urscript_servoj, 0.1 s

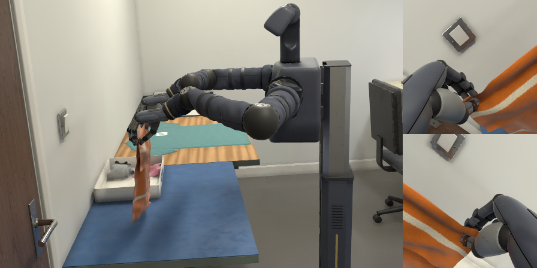R joints 89 7 -83 100 31 -81 77, 568 125 331, 38 12 -92, 88 26 40, 0, tips 16 39 124, 21 54 125, 4 55 126, -13 48 122, -27 50 110. L joints 105 84 -98 131 42 -59 65, 523 339 332, 41 3 -91, -91 -7 -41, 0, tips 18 -42 122, 21 -57 125, 4 -58 125, -12 -53 122, -28 -55 109. Torso joints 734. Base. Camera 41 1770 748, 18 -95 -26, -98 -18 -6
servoj([1.5523, 0.1296, -1.4509, 1.7471, 0.5456, -1.4168, 1.3494]) # right
rq_move(255) # right
set_thumb([0.016, 0.039, 0.124]) # right
set_index([0.021, 0.054, 0.125]) # right
set_middle([0.004, 0.055, 0.126]) # right
set_ring([-0.013, 0.048, 0.122]) # right
set_little([-0.027, 0.050, 0.110]) # right
servoj([1.8297, 1.4704, -1.7175, 2.2889, 0.7387, -1.0370, 1.1415]) # left
rq_move(254) # left
set_thumb([0.018, -0.042, 0.122]) # left
set_index([0.021, -0.057, 0.125]) # left
set_middle([0.004, -0.058, 0.125]) # left
set_ring([-0.012, -0.053, 0.122]) # left
set_little([-0.028, -0.055, 0.109]) # left
set_torso([0.734])
set_base([0.000, 0.000, 0.0000])

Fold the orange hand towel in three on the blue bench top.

servoj([1.5575, 0.1196, -1.4504, 1.6660, 0.4911, -1.3392, 1.3260]) # right
set_thumb([0.017, 0.054, 0.118]) # right
set_index([0.020, 0.045, 0.122]) # right
set_middle([0.004, 0.050, 0.123]) # right
servoj([1.8519, 1.4212, -1.7449, 2.2099, 0.6867, -0.9817, 1.1615]) # left
rq_move(255) # left
set_thumb([0.017, -0.052, 0.118]) # left
set_index([0.020, -0.050, 0.122]) # left
set_middle([0.004, -0.054, 0.124]) # left
set_ring([-0.012, -0.053, 0.121]) # left
set_little([-0.027, -0.056, 0.109]) # left
set_torso([0.737])
set_base([0.000, 0.000, 0.0001])
